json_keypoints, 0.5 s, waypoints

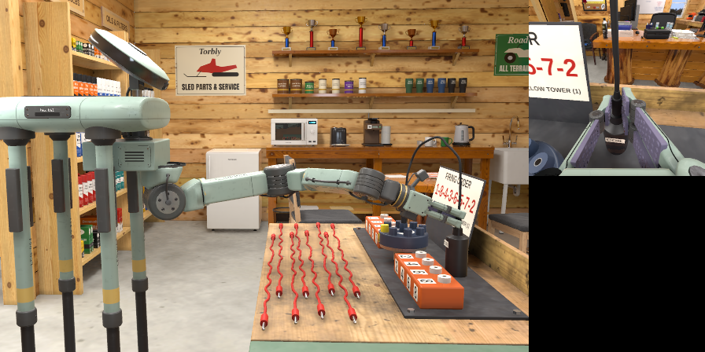R 1025 -150 164, 93 7 -37, 8 -100 0, 15. Base. Camera 563 -1468 432, -3 99 -12, 100 3 0
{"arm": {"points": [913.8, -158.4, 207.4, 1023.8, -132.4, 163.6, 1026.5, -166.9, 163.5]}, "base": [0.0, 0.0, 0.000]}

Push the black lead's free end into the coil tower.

{"arm": {"points": [911.5, -159.0, 210.0, 1020.5, -128.5, 164.3, 1023.8, -173.5, 164.4]}, "base": [0.0, 0.3, 0.000]}
